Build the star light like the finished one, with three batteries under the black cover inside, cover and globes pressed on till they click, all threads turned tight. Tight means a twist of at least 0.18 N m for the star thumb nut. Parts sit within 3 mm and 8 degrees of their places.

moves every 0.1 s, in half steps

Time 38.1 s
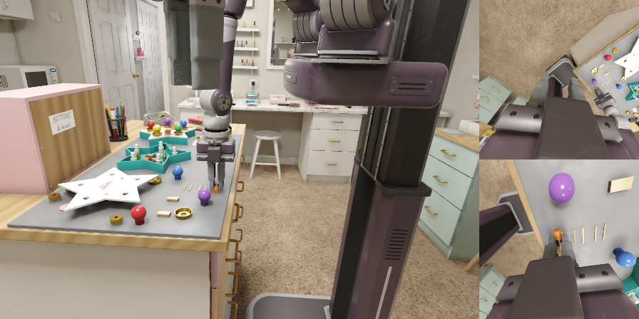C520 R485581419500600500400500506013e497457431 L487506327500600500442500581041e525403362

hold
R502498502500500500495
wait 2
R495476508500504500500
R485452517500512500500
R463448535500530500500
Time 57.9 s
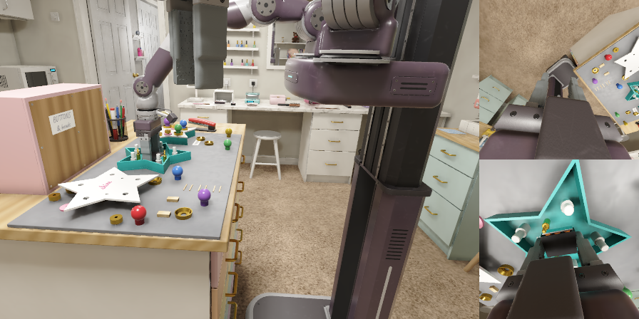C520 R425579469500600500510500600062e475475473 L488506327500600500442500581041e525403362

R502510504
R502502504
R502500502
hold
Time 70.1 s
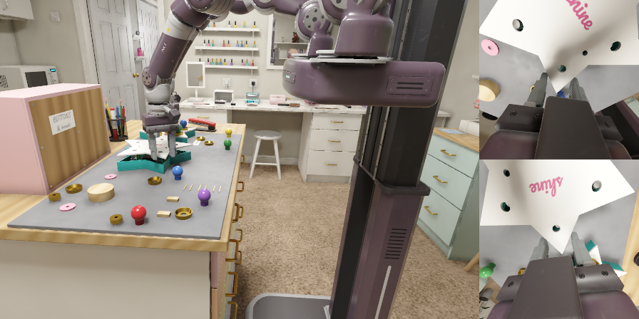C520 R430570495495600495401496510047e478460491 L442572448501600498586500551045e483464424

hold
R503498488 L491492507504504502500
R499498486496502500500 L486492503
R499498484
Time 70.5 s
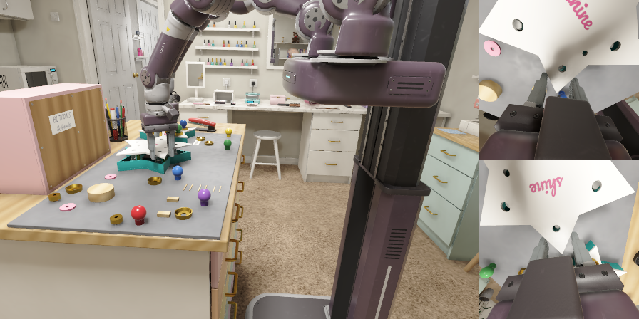C520 R430570494495600495401496511047e478460490 L441571448501600498587500550045e482464423

hold
Re490500501 L497494508504502502500
R507500490 L497496510
R507504490 L497498510
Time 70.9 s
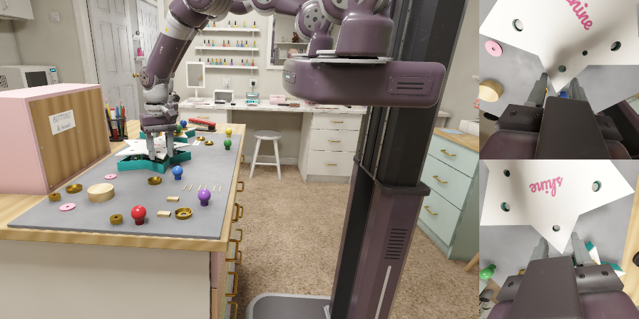C520 R429570494495600495401496511047e478460490 L440571447501600498587500550045e482465423

R507508490 L497502510
R505512490 L497504510
R507514490498500498500 L497508510
R507514490 L497508510
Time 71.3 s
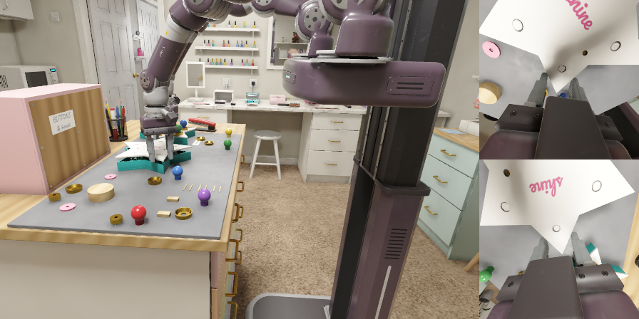C520 R429572494495600495401496511047e477462490 L440574447501600498587500550045e482467424

R507514488 L497508508
R505512488 L497508508
R507510490 L497506510
R507506490
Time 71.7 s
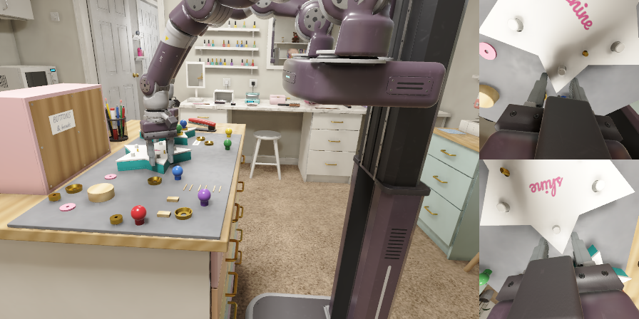C520 R429575494495600495401496511047e477465490 L440576447501600498587500550045e482469424

hold
hold
hold
R505500488496500500516 L497496508504502502518
hold
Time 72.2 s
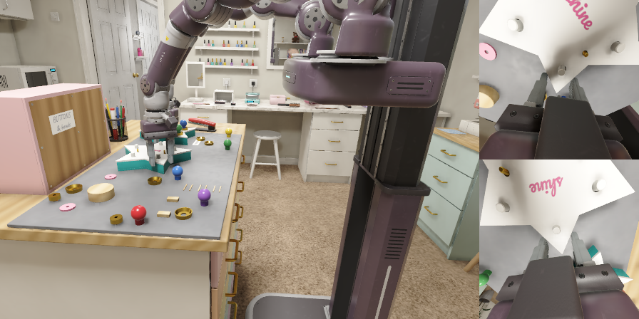C520 R429575494495600495401496511047e477465490 L440576447501600498587500549045e482469424

hold
hold
hold
L504498496
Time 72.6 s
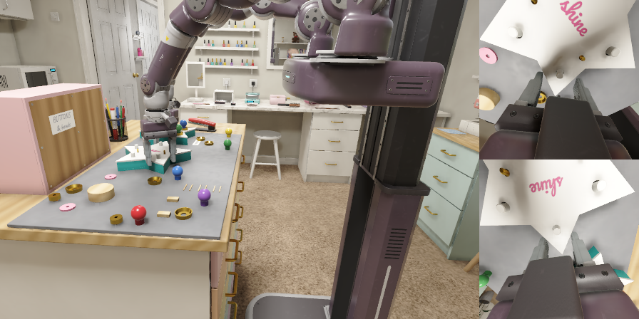C520 R429576494495600493401496512047e477465490 L439576449500600499587501549063e482469424

R504496496500500500500
hold
R504482500 L502486500
R504452498 L502462500
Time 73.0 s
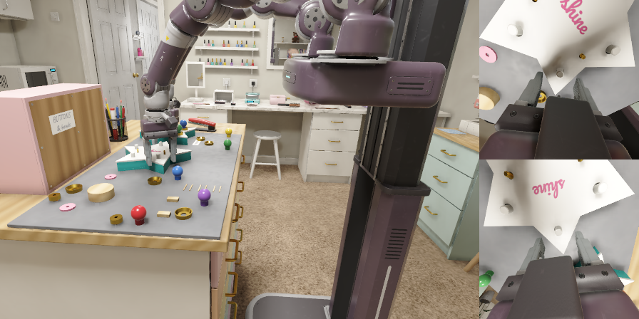C520 R430574493496600493401496511063e477464490 L440575449500600500587500549063e482468424

R524432500500502500500 L502436498
R560428504502504498500 L502416498
R590436509504508496500 L502414496
R603446512504510496500 L502424498
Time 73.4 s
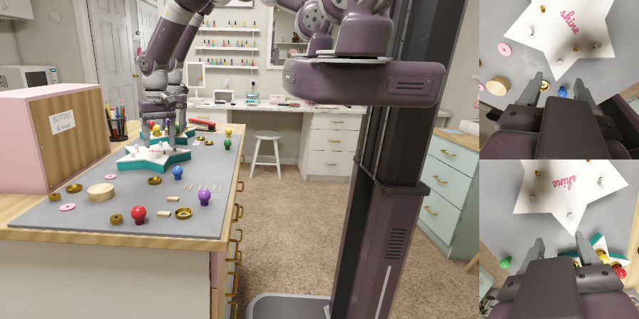C520 R438562494496600494401496514063e483446491 L440562449499600500587501549063e484455423

R608454510502510494500 L502450498
R608454510502510494500
R607454512504510494500 L502494498
R609456512504508496500 L502498498
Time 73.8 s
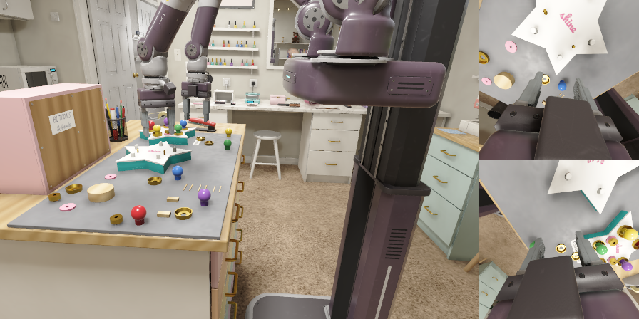C520 R460552497497600497402498521063e493431492 L440554449500600500587500549063e485450422

R604458510504508496500
R588464506502508496500
R560474504502506496500
R528488502
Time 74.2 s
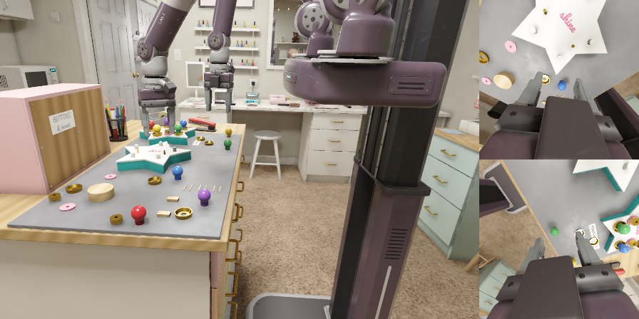C520 R480544499499600500404499527063e503421493 L440554449500600500587500549063e485450422

hold
R502500498
hold
hold
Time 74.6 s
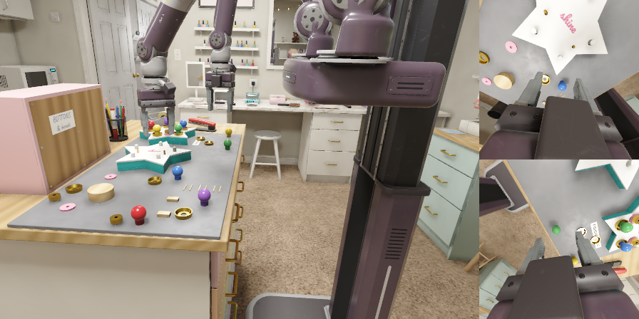C520 R481544499500600500404500527063e503421493 L439554449500600500587500549063e485451422

hold
R504496496 L502498494
L502498494
R502498496
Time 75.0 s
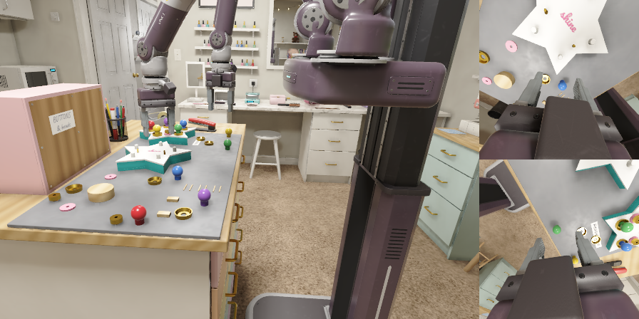C520 R481544499500600500404500527063e503420493 L440554448500600500587500549063e485450422

hold
hold
B500500499
B498500492
B495500479
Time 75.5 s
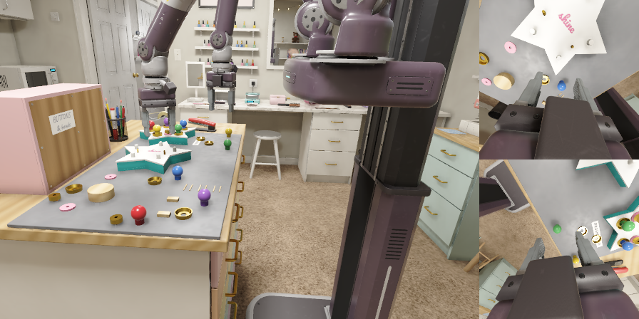C520 R482544500500600500404500528063e504420493 L440554449500600500588500548063e485450423

B492500464
B489500451
B486501440
B484501432
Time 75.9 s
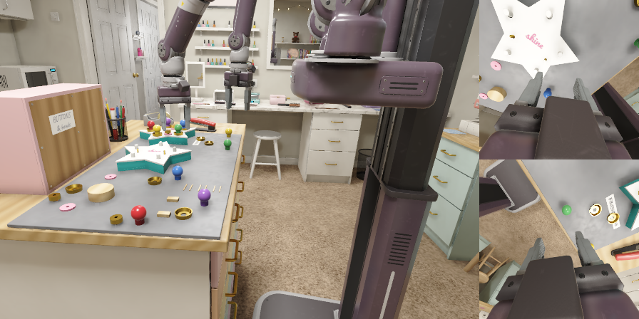C520 R500544512500600500410500543063e518420500 L450554469500600500594500533063e489450433

B483501426
B484501427
B484501430
B486501436
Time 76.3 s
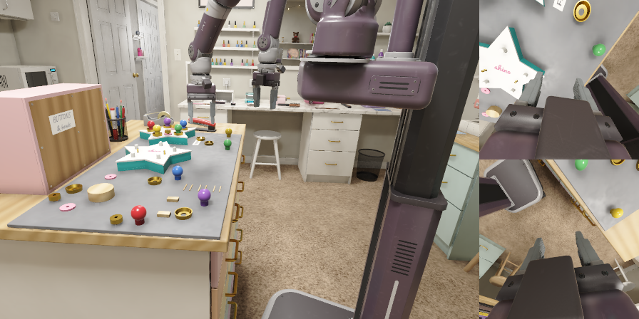C520 R526544523500600500421500561063e541420508 L468554491500600500599500512063e498450448

B488500445
B490500457
B493500471
B497500486
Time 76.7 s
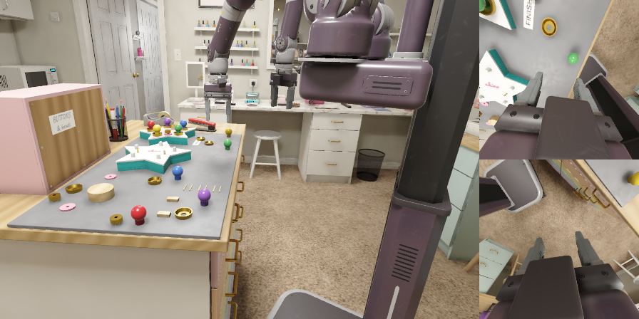C520 R541544526499600500428500570063e556420510 L480554502499600500600501501063e506450457

B500500493
B500501488
B500503478
B500504467
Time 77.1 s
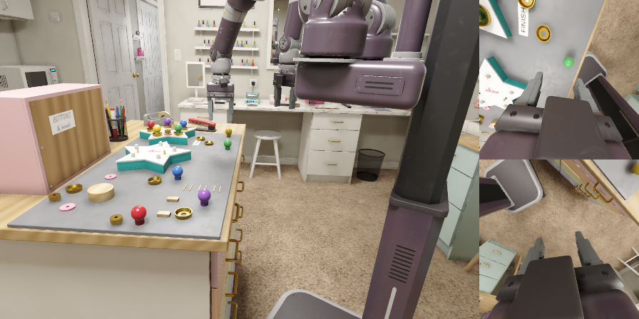C520 R543544527500600500431500572063e559420511 L481554505500600500600500498063e507450459

B500504457
B500505448
B501506440
B501506433
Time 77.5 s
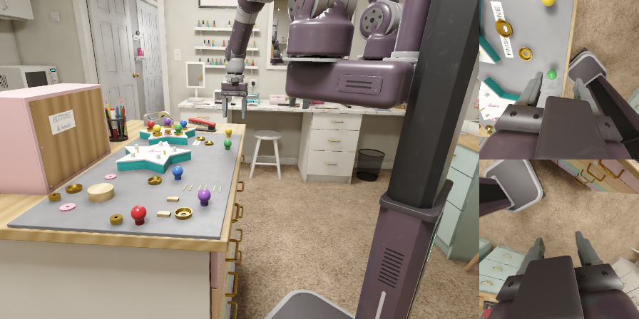C520 R560544530500600500444500583063e571420511 L496554519500600500598500480063e512450468

B501507427
B501507424
B501508420
B500507420
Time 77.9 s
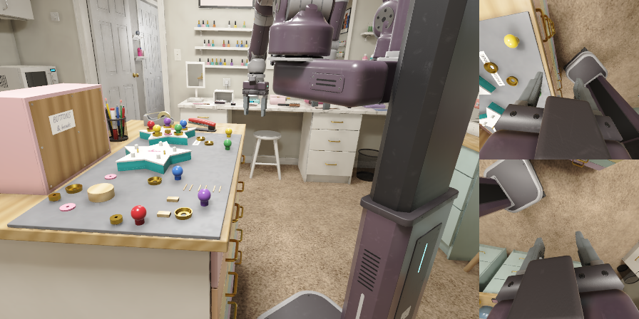C520 R583544530500600500465500594063e588420509 L517554533500600500591500459063e521450480

B500508419
B501508419
R498498498 B501508422
B501507426
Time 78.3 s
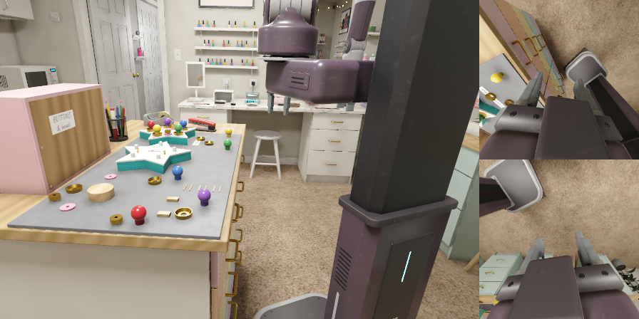C520 R605544524500600500488500599063e606420502 L542554543500600500579500438063e533450490

B501506433
B501505439
B500505447
B500505453
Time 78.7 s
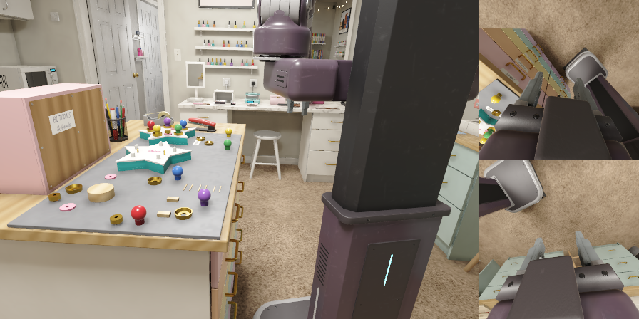C520 R620544517500600500505500600063e618420495 L562554546499600500567500425063e545450496

B500504464
B500502474
B500501485
hold
